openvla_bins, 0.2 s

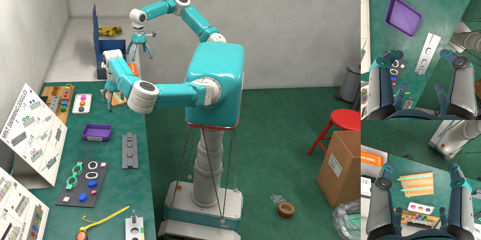R -229 -364 1957, -4 83 55, -35 51 -79, 126, tips 0 -73 123, 72 0 123, 0 72 123, -72 0 123. L -281 -72 1545, -4 83 55, 32 -51 80, 96, tips 0 56 124, 53 0 124, 0 -53 124, -53 0 124. Base. Camera 1043, 4 -83 -55

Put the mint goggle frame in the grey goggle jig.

150 113 151 128 149 141 255 128 128 128 128 128 128 128 128 128 128 128 128 109 159 119 128 144 138 165 128 124 128 123 128 128 128 133 128 133 128 128 128 128 128
